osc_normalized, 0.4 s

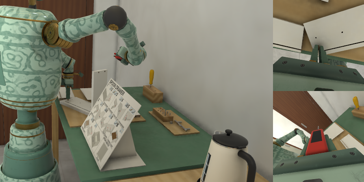R 404 -273 354, 40 89 -21, 72 -45 -53, 42. L 314 89 52, 0 0 -100, -43 -90 0, 6. Base. Camera -722 -1427 644, 71 65 -28, 69 -72 7

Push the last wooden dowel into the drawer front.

[0.000, 0.000, 0.000, 0.000, 0.000, 0.000, 0.42, 0.002, 0.004, -0.002, 0.000, 0.000, 0.000, 0.66, 0.000, 0.000, 0.000]
